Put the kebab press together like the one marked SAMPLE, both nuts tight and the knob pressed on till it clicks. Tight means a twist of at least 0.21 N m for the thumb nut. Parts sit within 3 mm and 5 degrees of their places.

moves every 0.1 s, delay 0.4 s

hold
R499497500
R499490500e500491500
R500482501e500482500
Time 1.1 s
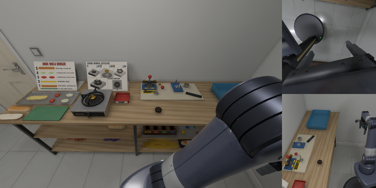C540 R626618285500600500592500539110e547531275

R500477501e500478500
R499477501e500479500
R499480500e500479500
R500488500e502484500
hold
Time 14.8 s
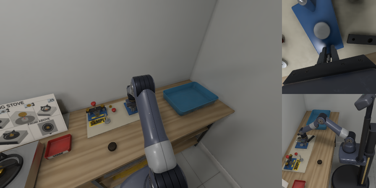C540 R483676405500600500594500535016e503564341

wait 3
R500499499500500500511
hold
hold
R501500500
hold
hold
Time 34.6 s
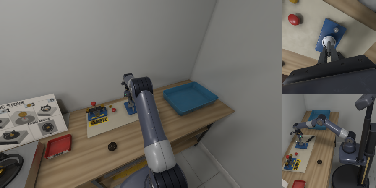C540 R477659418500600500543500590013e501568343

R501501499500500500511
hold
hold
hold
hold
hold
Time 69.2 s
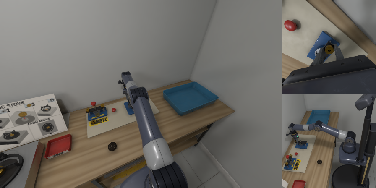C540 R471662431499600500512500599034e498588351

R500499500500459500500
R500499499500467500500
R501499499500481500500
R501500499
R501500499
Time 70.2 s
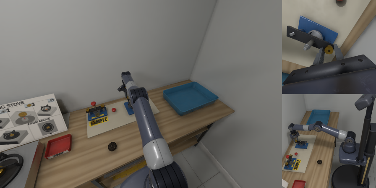C540 R471662431500600500409500541034e498589352

R500498499500527500500
R500499499500539500500
R501499499500547500500
R501499499500550500500
R501499499500551500500
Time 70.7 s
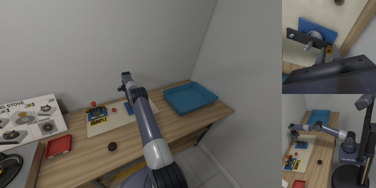C540 R471662431500600500413500549025e498588352

R501499499500552500500
R501499499500550500500
R501499499500552500500
R501499499500552500500
R501499498500551500500
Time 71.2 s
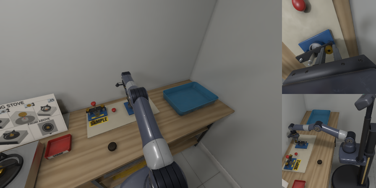C540 R471662431500600500480500598025e498589352

R500499498500550500500
R500499498500551500500
R500499498500552500500
R500499498500551500500
R500499498500551500500
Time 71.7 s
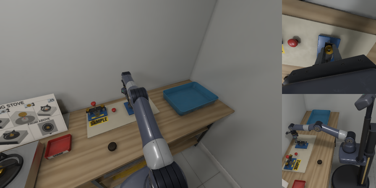C540 R471662431500600500568500573025e498589352

R500499498500552500500
R500499498500551500500
R500499498500551499500
R500499498500552499500
R500499498500552500500
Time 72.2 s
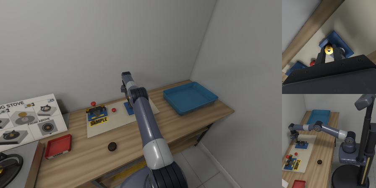C540 R471662431499600500599501486025e498589352

R500499498500550500500
R500499498500552500500
R500499498500550500500
R500499499500542500500
R500499499500533500500
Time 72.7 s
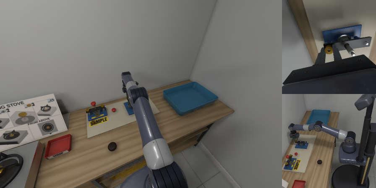C540 R471662431500600500545500411025e498589352

R500499499500519500500
hold
hold
R500499499500499500510
R500499499500497500509
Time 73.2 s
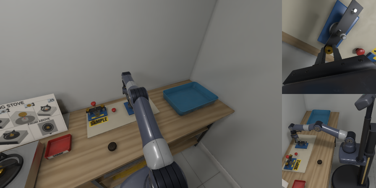C540 R471663431500600500464500407025e498589352

R500499499500486500500
R501499499500474500500
R501499499500462500500
R501499499500453500500
R501499499500449500500
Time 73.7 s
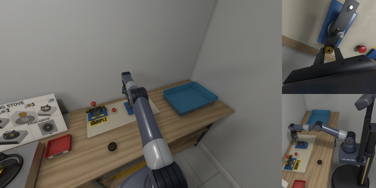C540 R471662431500600500461500408034e498589352

R500499499500450500500
R500499499500449500500
R501499499500449500500
R501499499500448500500
R501499499500448500500
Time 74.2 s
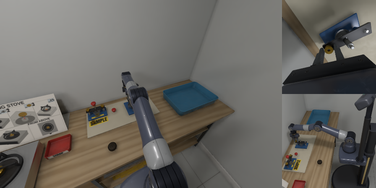C540 R471662431500600500532500405034e498589352

R501499499500449500500
R501499499500449500500
R501499499500449500500
R500499499500450500500
R500499499500448500500
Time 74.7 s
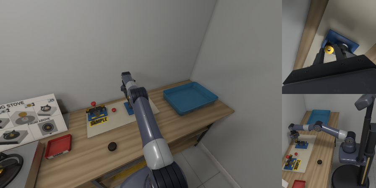C540 R471662431500600500596500472034e498588352

R501500499500448500500
R501500499500449500500
R501499499500448500500
R500499499500448500500
R501499499500449500500
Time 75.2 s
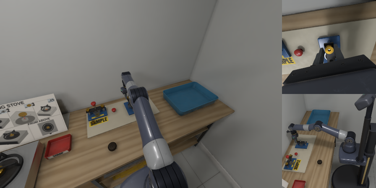C540 R471662431500600500578500563034e498588351

R501499499500450500500
R501499499500450500500
R500499499500449500500
R500499499500450500500
R501499499500456500500
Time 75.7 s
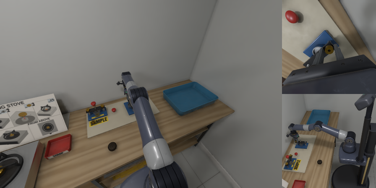C540 R471662431499600500492500600034e498588352

R501499500500466500500
R501499500500482500500
hold
hold
R500500499501501500483
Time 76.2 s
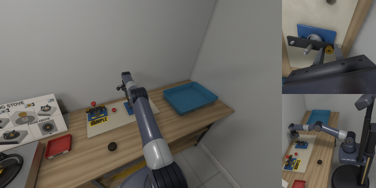C540 R471662431500600500417500555034e498589352

R500499499501504500500
R501499499500514500500
R500499499500526500500
R501499499500538500500
R501499499500546500500
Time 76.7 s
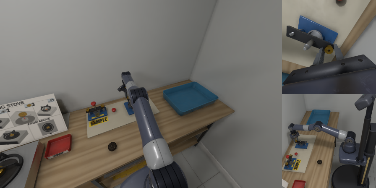C540 R471662431500600500409500541034e498589352

R501499499500550500500
R501499499500552500500
R501499499500552500500
R501499499500552500500
R501499499500551500500
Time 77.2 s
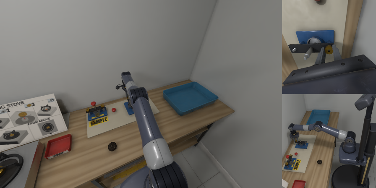C540 R471663431500600500443500582025e498589352

R501499499500551500500
R501499498500551500500
R501499498500550500500
R501499498500551500500
R501499498500551499500
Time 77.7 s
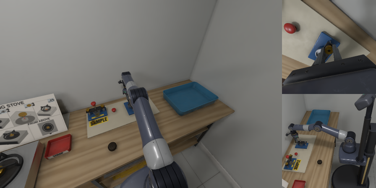C540 R471663431500600500537500593025e498589352

R501499498500551499500
R500499498500550500500
R500499498500550500500
R500499498500552499500
R500499498500551499500
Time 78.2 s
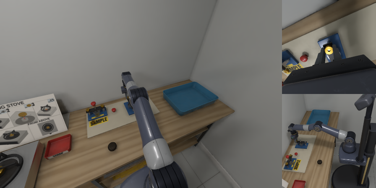C540 R471663431499600500597501523025e498589352

R500499498500551500500
R500499498500552500500
R500499498500552500500
R500499498500551500500
R500499498500549500500
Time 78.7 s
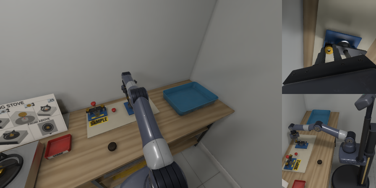C540 R471663431500600500575500434025e498589352

R499499499500543500500
R499499499500533500500
R499499499500519500500
hold
hold
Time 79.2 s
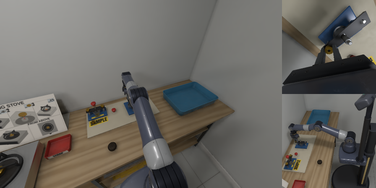C540 R471663431500600500489500401025e498589352

hold
R500499499500499500510
R500499499500496500509
R500499499500486500500
R500499499500474500500
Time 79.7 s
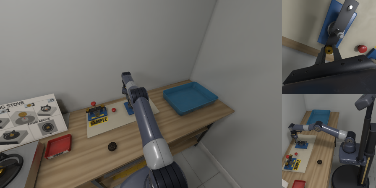C540 R471663431500600500458500409025e498589352

R500499499500462500500
R501499499500454500500
R501499499500451500500
R501499499500450500500
R501499499500450500500
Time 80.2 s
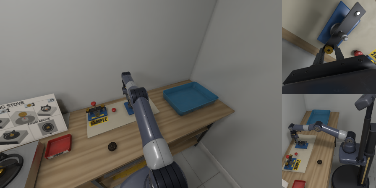C540 R471663431500600500485500401034e498589352

R501499499500450500500
R500499499500450501500
R500499499500450501500
R501499499500450500500
R501499499500452500500
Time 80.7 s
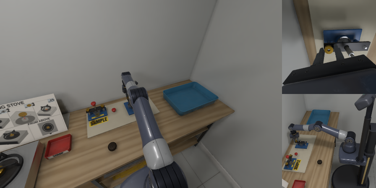C540 R471663431500600500570500429034e498589352

R501499499500458500500
R501499499500467500500
R501499499500482500500
R500500499500494500500
hold
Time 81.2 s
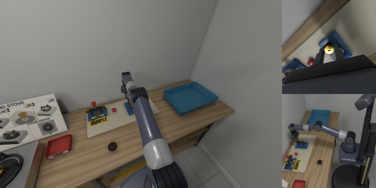C540 R471663431499600500599501513034e498589352

hold
R501499499500501500483
R501499499500504500500
R501499500500515500500
R500499499500526500500
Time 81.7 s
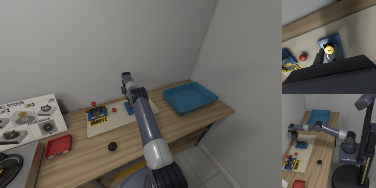C540 R471663431500600500593500536034e498589352

R500499499500528500500
R500499499500524500500
R500499499500520500500
R500499499500518500490
R500499499500516500500
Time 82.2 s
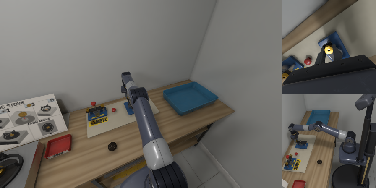C540 R471663431500600500600500510025e498589352

R500499499500516500500
R500499499500516500500
R500499499500516500500
R500499499500516500500
R501499499500515500500
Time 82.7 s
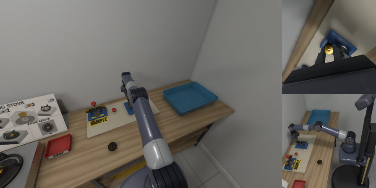C540 R471663431500600500597500474025e498589352

R500499499500499500500
hold
hold
hold
hold
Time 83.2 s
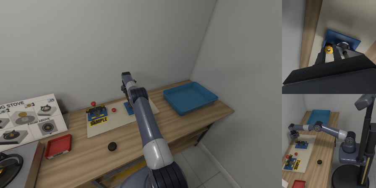C540 R471663431500600500587500451025e498589352

R501499499500499500511
hold
hold
hold
hold
hold
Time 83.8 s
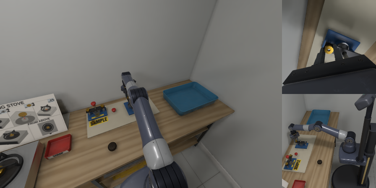C540 R471663431500600500590500456034e498589352

R497491497500500500516
R493483493
R483479486500495500500
R474479478500491500500
R466482472500488500500
R462485469500487500500
R460488468500487500500
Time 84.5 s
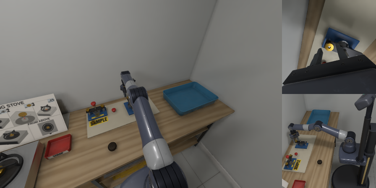C540 R469659429500600500590500456051e497587351

R461489469500487500500
R460489468500486500500
R461490468500486500500
R459489467500486501500
R460490468500487501500
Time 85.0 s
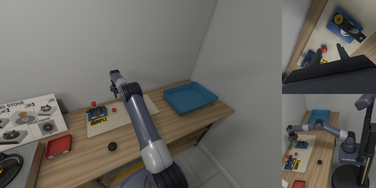C540 R451651415500600500597500476052e489574342

R461490469500487500500
R461491469500487500500
R460494468500487500500
R462500469500487500500
R465514471499487500500
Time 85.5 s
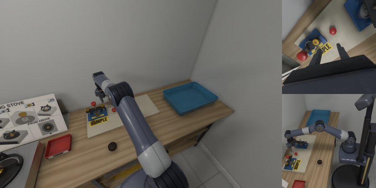C540 R429645398500600500600500502052e479568332

R471528476499488501500
R481541484500492501500
R491545491
R497545496
R500540499
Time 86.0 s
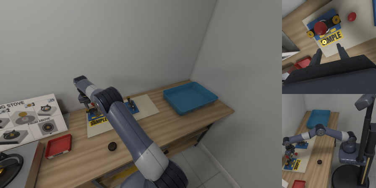C540 R408646381501600500596499526052e468571324

R501528500
R501518499
R501508499
hold
hold
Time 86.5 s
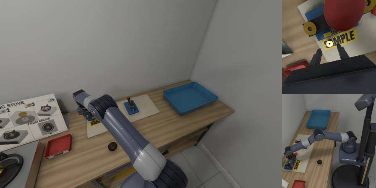C540 R402669377500600500594500533052e462581325

hold
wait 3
R503504499500500500487
R504509499
R503513499
R502513499
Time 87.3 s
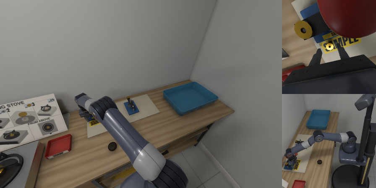C540 R401674377500600500594500533052e461583325

R501509499
R501505499
hold
hold
hold
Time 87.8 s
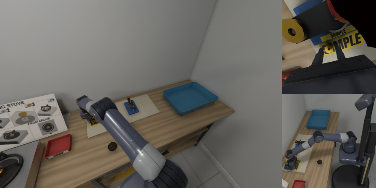C540 R402680376500600500594500533039e461585326

R501499500500500500478
hold
hold
R502499499
hold
hold
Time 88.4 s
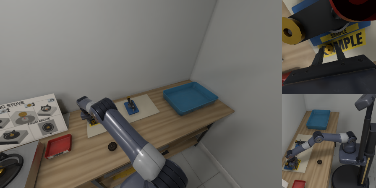C540 R402681376500600500594500533036e460586326

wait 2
R501489500
R502477500
R505463501500498500500
R511457503500495500500
R526460508500489500500
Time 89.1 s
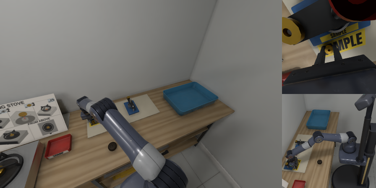C540 R402681376500600500594500533027e460586326

R541471513500483500500
R549482516499481500500
R553487517499481500500
R553490516500481499500
R553489516500481499500
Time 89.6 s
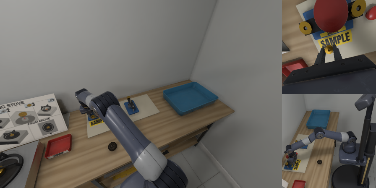C540 R408664378500600501591500541027e466574325

R552490516500481500500
R554490518500480500500
R554490517500480500500
R553490517500481500500
R553490517500481500500
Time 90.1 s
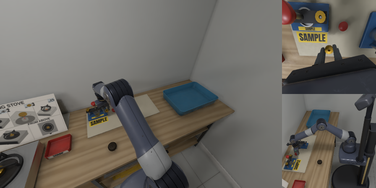C540 R435657388500600500571500571027e481561327

R552490517500481499500
R548491515500482499500
R543493513500484500500
R532498509500488500500
R520502506500492500500
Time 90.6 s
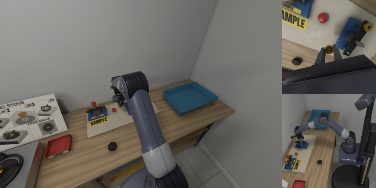C540 R463652398499600500541500591027e496554330

R509502502
hold
R501499499501500499500
hold
hold
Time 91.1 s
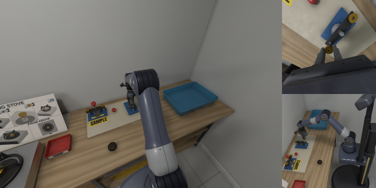C540 R483650404500600499516501599027e506553333

hold
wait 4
R500504499500500501500
R499509500
R499515500
R500517499
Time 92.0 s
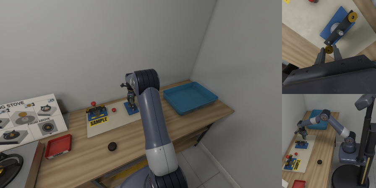C540 R483650405501600500515500599027e506553333

R500515499
R500510499
R501507499
R501506499
R501504499
